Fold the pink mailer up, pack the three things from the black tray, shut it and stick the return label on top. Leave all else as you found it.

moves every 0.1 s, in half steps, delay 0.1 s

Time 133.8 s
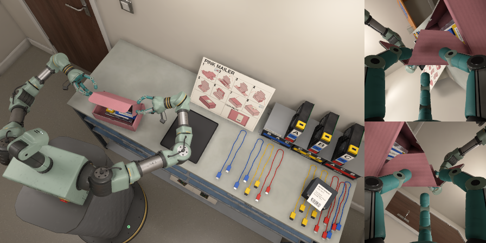C565 R447824419406534500466406506049t500467647i528517647m473515646e501807348 L375829448573535441467593514050t500533647i529484647m472484646e292815424

R423374475523536495500 L507508545469458529500
R391382480529544494500 L518522548459444537500
R373392485532548494500e516496454 L527530551456434544500
R375412488528542497500 L537532552457432545500e514520496
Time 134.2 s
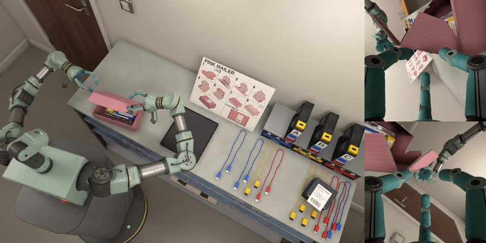C565 R434806417410537523462407501050t500467647i528517647m472517646e506804338 L377831456580538453451586487050t500533647i529484647m471483646e292815424

R395440494522528501500 L553532552464438544500
R418466501 L577530544472446538500
R440486506 L607528535477454535500
R453498508501502502500 L636528526482460532500
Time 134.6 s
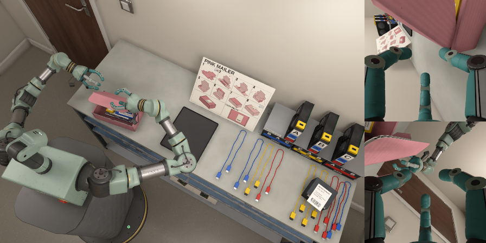C565 R420799417413534537462407497050t500467647i528517647m472517646e505804339 L387837464582549470442570457050t500533647i529484647m471483646e298817425

R462504507 L667526514487464532500
R468508506 L691526504493468530500
R476512503 L713524495499474529500
R482512502 L703520489502480527500
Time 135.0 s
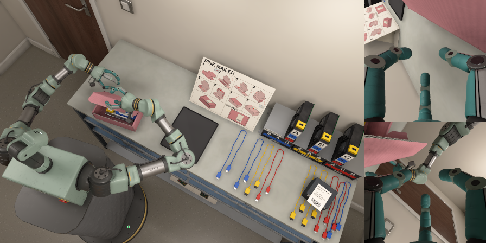C565 R415800419413534537463407497050t500467647i528517647m472517646e504805343 L414842467577561480441557443050t500533647i529484647m471483646e319815428

R490510499 L646512489
hold
L526500496
hold
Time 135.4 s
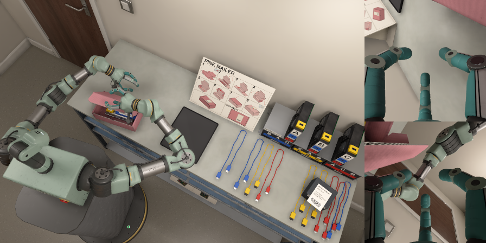C565 R415802419413534537463407497050t500467647i528517647m472517646e503806343 L432844466573567485439553441050t500533647i529484647m471483646e336811427

hold
hold
R496508490 L511522484500498507500
R496520482 L523542469498494513500
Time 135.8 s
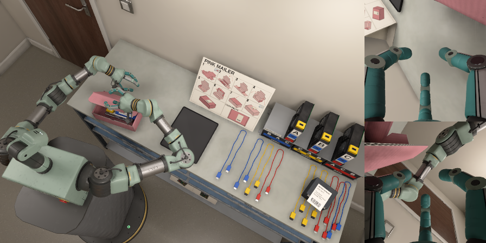C565 R414802419413534537463407497050t500467647i528517647m472517646e503806343 L432845466573567486439553441050t500533647i529484647m471483646e337811427

R490532473 L527554460498494515500
R486540466 L523550462
R483544461 L515538472
R482546459496504500500 L510528478
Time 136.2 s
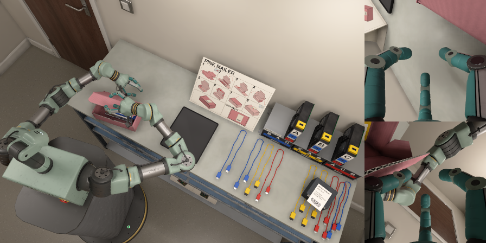C565 R413807414413534537463407497050t500467647i528517647m472517646e504808339 L437853461568572487437548439050t500533647i529484647m471483646e340814425

R487550471489512505500 L503516479
R492552484482520509500 L497508480
R498556497477526512500
R501558506479528511500
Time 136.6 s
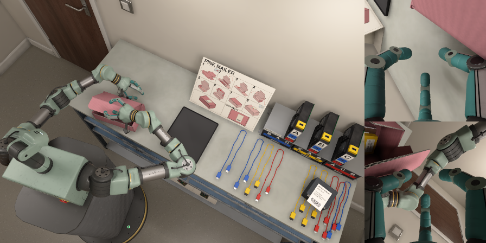C565 R412815411416534541466406507050t500467647i528517647m472517646e505811334 L437855458568572487437548439050t500533647i529484647m471483646e339816424

R502560511484526508500
R501562513492522505500 Lt500501499
R502562515497516502500
R502562515500510500500
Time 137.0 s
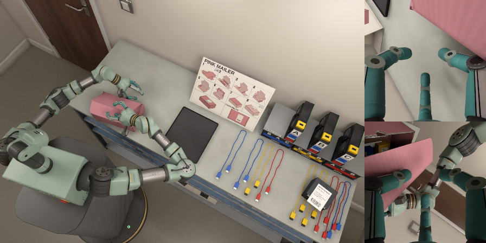C565 R413825413420534549471406518049t500469646i528517647m472517646e504815331 L437855458568572487437548439049t500531646i529484647m471483646e339816424

R505558523t500498501
R505554527t500495502 Lt500503500
R504552526t500493502 Lt500504501
R502550515501500497500t500490503 L498498497
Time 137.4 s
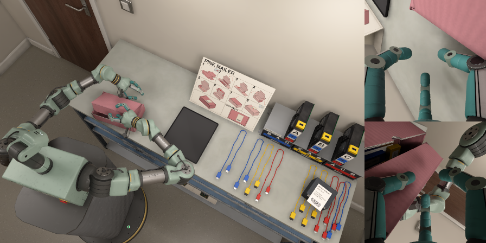C565 R414833416421535551471406519047t500472645i528517647m472517646e503819330 L437855458568572486437548439049t500531646i529484647m471483646e340816424

R502542496486496485500t500491502 Lt500504501
R503534479470492474500t500493502
R502522473457494477500 L500494500t500503500
R499516475453502489500m500496500e506468532 L496490505
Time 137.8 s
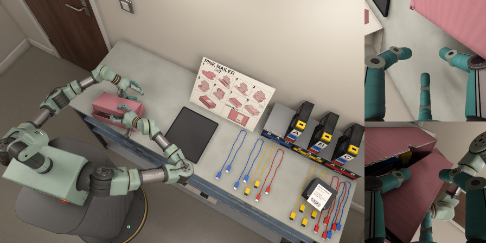C565 R414840415423546544463412528054t500463648i528517647m471521647e503817333 L437855458568572486437548439051t500534647i529484647m471483646e340816424

R494516478453514508500e501490513 L479472515503500501500t500502500
R487520480454524521500t500502499 L453450527506504501500
R487532480465524527500t500507498i496498499m503493499 L406420542510508501500t500498500
R487544480475518525500t500510497i493495498m507491498 L372400551513512502500
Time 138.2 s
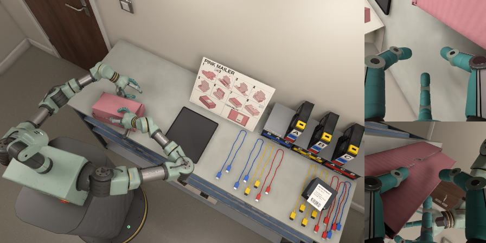C565 R414843412423551540473418551054t500464647i528517646m471522647e503817334 L432850462567573487436549441052t500536647i529484647m471483646e336812427

R489556483486510518500t500508498i493496498 L376406546513512502500t500498500
R491558485t500499500i503501501m500495500 L404430531508510502500
R494544490t500497501m497496500 L446460515t500499500
hold
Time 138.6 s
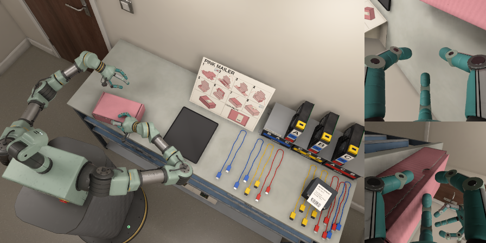C565 R412851410421547540481420557047t500468646i526515646m474518646e501822330 L416838468566574487432551447050t500534647i529484647m471483646e323805431

Rm496496500
Ri501501500
Rm496495500
hold
R498494497t500504500i496498500m501494500 L498492497
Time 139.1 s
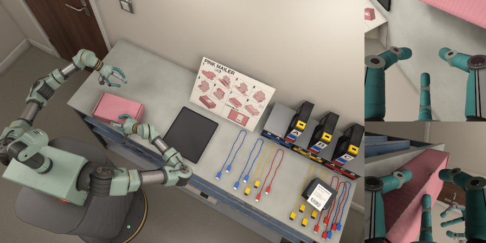C565 R412853409421547540481420557050t500467647i529516647m473519646e501823329 L415838468566574487432551448050t500533647i529484647m471483646e323805431

R503470486t500505500m502495500 L498468497
R511442472t500505500i496497500 L496442498
R525432468502502499500t500504500i496498500m504496500 L493438500
R540440470502504499500t500501500i499499500m501500500 L486452500
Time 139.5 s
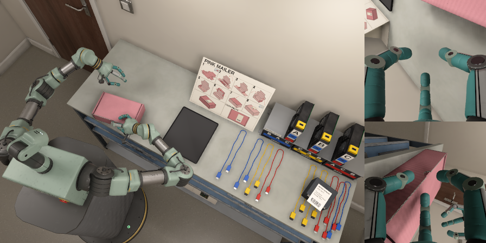C565 R414847407421547540482420557040t500473646i524514647m475514646e503819327 L415832469566574487432551447050t500533647i529484647m471483646e322801432

R555458475503508498500t500504499i494497498m506497498 L473470502503500501500e492492503
R570468480505510497500t500501500i499499500m502499500 L462482507e482496502
R583474482508514497500t500504499i495497499m505497499 L448486511503502501500e469498500
R595476483510518496500t500507498i491495497m508495497 L435488517
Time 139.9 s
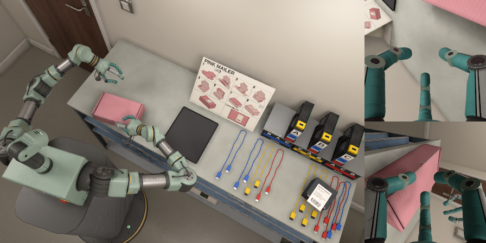C565 R424841404424547545483419556034t500475646i521512646m478512646e507812318 L411828470565575488432551448050t500533647i529484647m471483646e319800432

R610478484512524497500t500499501i501501501m499501501 L420488519503502501500
R624480484514528496500t500497501 L408488522504502500500
R640482486516532495500 L394488526504502500500
R652484491517536494500 L384490529504502500500
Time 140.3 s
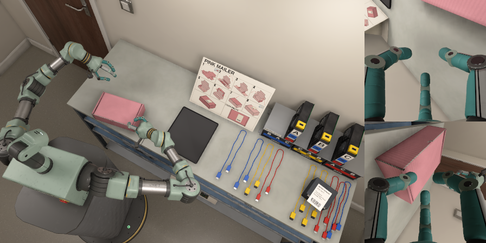C565 R442839402432545558489415552034t500475646i521512647m478513646e510802303 L398827473565575488431552450050t500533647i529484647m471483646e310799432

R657486495517538494500 L381492532506502501500
R656488497517538494500 L381494532506502501500
R654490501517538494500 L382496531506502501500
R649492504517536494500 L384496529
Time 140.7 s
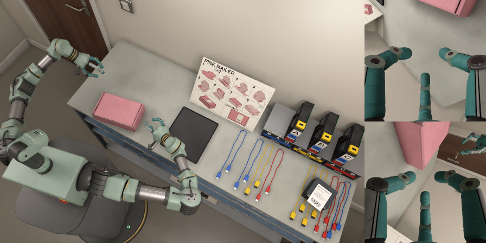C565 R466837402446540573496411546035t500474647i522513647m478513647e510790292 L380826478565575490430553452050t500533647i529484647m471483646e299797430

R645494506517536494500 L386496528504502500500
R653494508520538495500 L380494530504502500500
R684494513524546492500 L356496537506504501500
R720496521528554492500 L330496544507504503500
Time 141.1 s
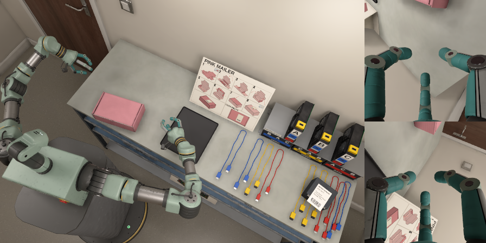C565 R491836404462534586502407538035t500474647i522513647m478513647e510784290 L362826483565576491430554454050t500533647i529484647m471483646e289795428

R756496530531562490500 L305498553508504502500
R751498533530560491500 L310496550508504502500
R685496524522546494500 L360496535
hold
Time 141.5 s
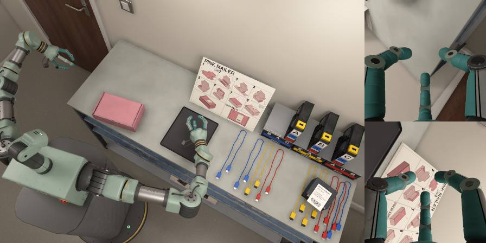C565 R528836409491522597507403522035t500474647i522513647m477513647e510792292 L335826491564577492429555457050t500533647i529484647m471483646e283789427

R538496505
L489498497
L495498496
hold
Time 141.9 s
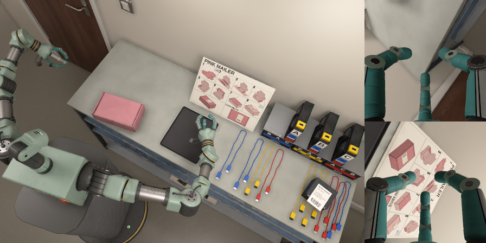C565 R534836409496520598507402520035t500474647i522513647m477513647e510794293 L331825492564577493428555458050t500533647i529484647m471483646e283788427

hold
hold
R494496499
hold
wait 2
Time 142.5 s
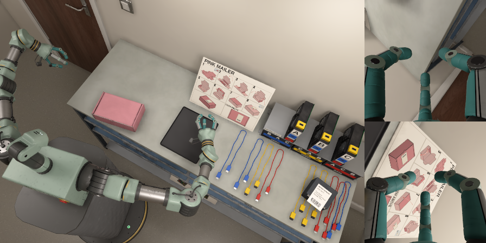C565 R533836410496519598507402520035t500474647i522513647m477513647e510794293 L331826492563577493428555458050t500533647i529484647m471483646e283787427

hold
B500497499
B500491496
B499483492
B498474488
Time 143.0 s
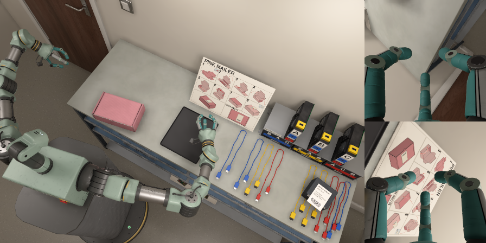C565 R536835408497520598507402520035t500474647i522513647m477513647e513794291 L334826492564577492428556459050t500533647i529484647m471483646e287787427

B498465484
B497457480
B497451477
B496445475
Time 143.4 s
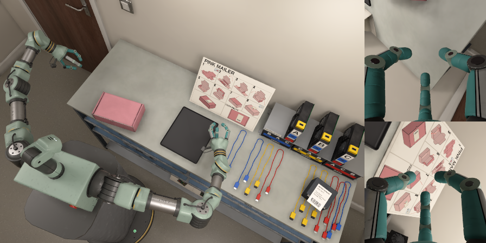C565 R557836392502520598508402519035t500474647i522513647m477513647e526794277 L360826487563577488426555463050t500533647i529484647m471483646e308788425

B496440472
B495436470
B494433468
B494430468
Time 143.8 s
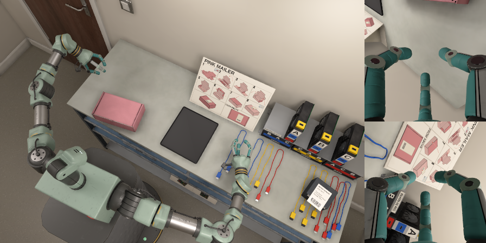C565 R586836367510520598510402519035t500474647i522513647m477513647e546794254 L397826478562577483423555469050t500533647i529484647m471483646e341788420

L500496494502500499500 B494429467
B495429467
B494430467
B495433469
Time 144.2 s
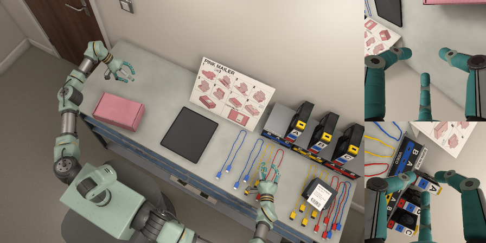C565 R617836335519519596512402517035t500474647i522513647m477513647e566794227 L439825463560577478420556476050t500533647i529484647m471483646e377788411

B495436471
B496441472
B496446474
B497452477
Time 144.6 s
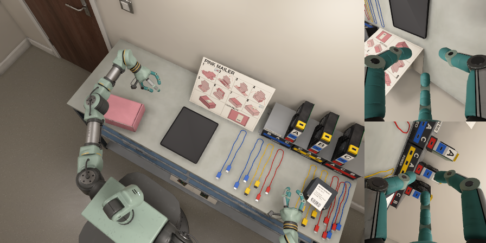C565 R640836306527519594513402516035t500474647i522513647m477513647e581794202 L473825447558577473419556483050t500533647i529484647m471483646e407788400

B497459481
B498466485
B498475489
B499483492
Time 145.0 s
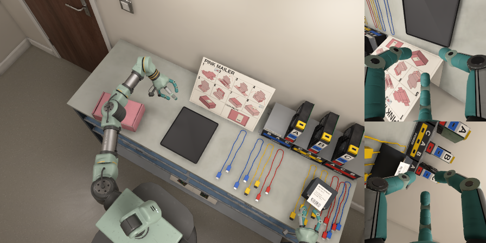C565 R653836288531519593514402516035t500474647i522513647m477513647e589794187 L493825437557577471418556487050t500533647i529484647m471483646e424788393

hold
hold
hold
R508548513 B500500500
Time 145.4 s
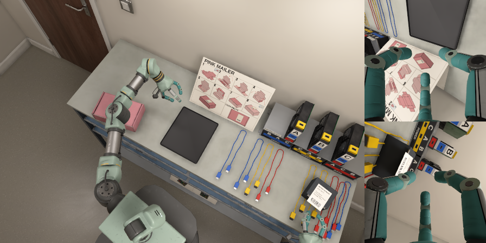C565 R654835286532520593514402516035t500474647i522513647m477513647e590794185 L495826436557577470418556487050t500533647i529484647m471483646e426788392

R525596524500498500500
R540614537
R546592549
R543552555
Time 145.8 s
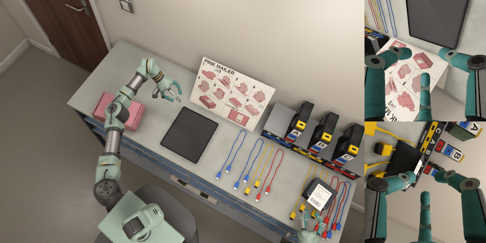C565 R659850290531519593514402516035t500474647i522513647m477513647e592808194 L495825436557577470418556487050t500533647i529484647m471483646e427788392

R539522554
R532504547
R527498538
R518496523
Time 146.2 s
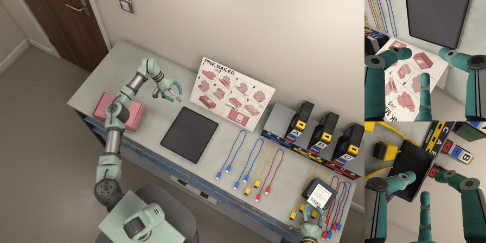C565 R665853298531519593514402516035t500474647i522513647m477513647e594813204 L495826436557577470418556487050t500533647i529484647m471483646e426788392

hold
hold
hold
hold
hold
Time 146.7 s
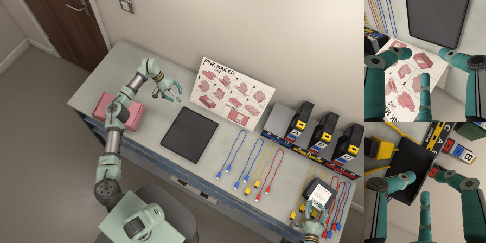C565 R666853300531520593514402516035t500474647i522513647m477513647e595813206 L495826436557577470418556487050t500533647i529484647m471483646e426788392

hold
R498496499
R500496497
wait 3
Rt500504500i496497500m504498500
Rt500505500i495497500m505497500
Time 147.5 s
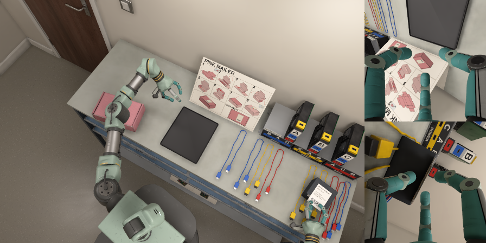C565 R666853300531520593514402516035t500474647i522513647m477513647e595813206 L495826436557577470418556487050t500533647i529484647m471483646e426788392

Rt500505500
Rt500505500i495497500m505497500
Rt500505500i495497500m505497500
Rt500505500i495497500m505497500
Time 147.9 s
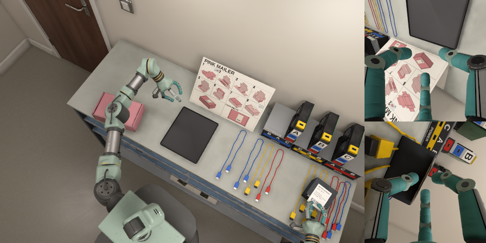C565 R666853300531520593514402516023t500481647i517509647m483510647e595813206 L495826436557577470418556487050t500533647i529484647m471483646e426788392

Rt500505500i494497500m505497500
Rt500505500i494497499m505497499
Rt500505500i494497499m505497499
Rt500505500i495497500m505497500
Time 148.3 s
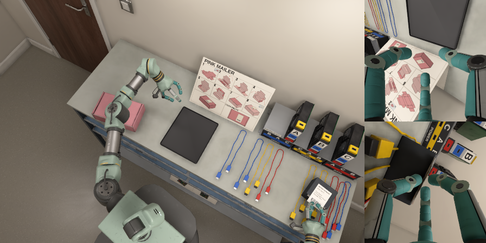C565 R666853300531520593514402516010t500487647i510506647m489507647e595813206 L495826436557577470418556487050t500533647i529484647m471483646e426788392

Rt500505500i496497500
Rt500505500i496497500m504498500
Rt500506500i499499500m505497500
Rt500504498i495497497m504497497
